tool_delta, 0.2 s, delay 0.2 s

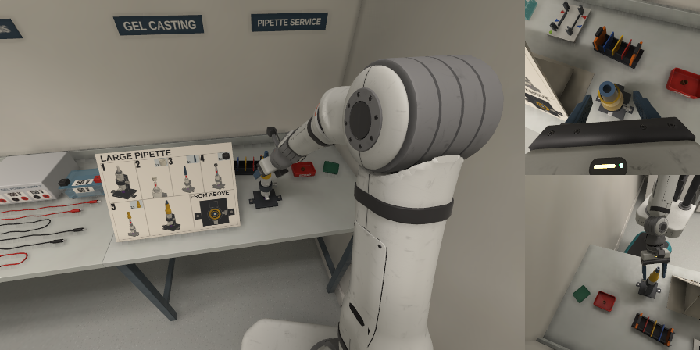R 14 512 581, -32 81 49, 83 0 55, 75. Camera 670, 0 67 74, 100 0 0

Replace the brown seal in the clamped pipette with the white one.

R497500433500500500500
